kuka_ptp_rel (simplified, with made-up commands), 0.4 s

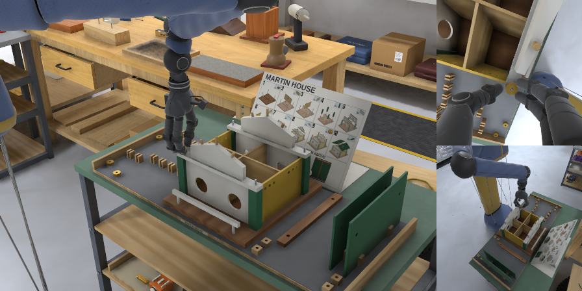R joints 93 39 -119 117 -66 -10 -34, 618 -196 197, -1 -1 -100, -94 -34 1, 24, tips 0 -24 176, 15 23 178, -15 23 178. Torso joints 893. Base. Camera -241 -1313 968, 58 65 -49, 73 -68 -3

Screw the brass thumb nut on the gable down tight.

PTP_REL {A1 1.80, A2 -0.03, A3 -0.95, A4 0.85, A5 0.47, A6 1.06, A7 -9.21}
GRIP(15.8)
SET_thumb({thumb_x 0.0, thumb_y 4.3, thumb_z 0.3})
SET_index({index_x 0.0, index_y -4.9, index_z -0.3})
SET_middle({middle_x 0.0, middle_y -2.8, middle_z -0.4})
SET_torso({t1 -11.8})
